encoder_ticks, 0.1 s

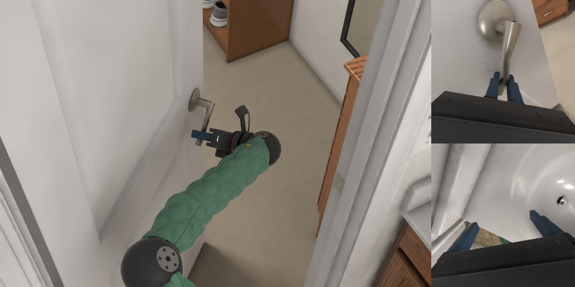R joints 116 22 -95 85 -67 97 -117, 795 15 988, 0 0 -100, 0 -100 0, 110. L joints -44 130 26 90 53 -83 60, 860 727 874, 24 88 -40, 51 -47 -72, 17. Torso joints 353. Camera -144 375 2328, 56 17 -81, 30 -95 1
3372,2304,968,3020,1291,3151,720,110,1552,3528,2338,3067,2647,1107,2730,17,353

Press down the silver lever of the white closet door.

3371,2304,968,3019,1291,3151,720,110,1547,3521,2346,3070,2630,1119,2773,0,353
